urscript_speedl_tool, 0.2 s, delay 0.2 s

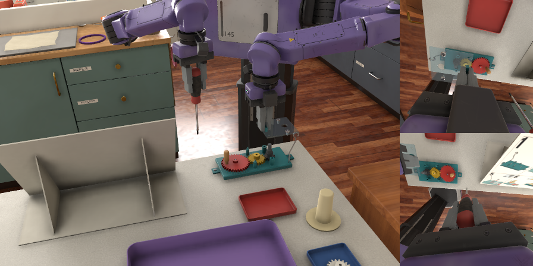R -40 461 992, -1 100 0, -88 -1 -47, 30. L 142 570 951, 0 100 0, -98 0 -22, 6. Base. Camera 730, -3 52 85, 100 6 0

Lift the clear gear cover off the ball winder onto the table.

speedl(in_tool([0.000, 0.000, 0.000, 0.00, 0.00, 0.00]), a=5) # right
rq_move(200) # right
speedl(in_tool([0.109, -0.059, 0.193, 0.00, 0.00, 0.00]), a=5) # left
rq_move(255) # left
set_base([0.000, 0.000, 0.00])
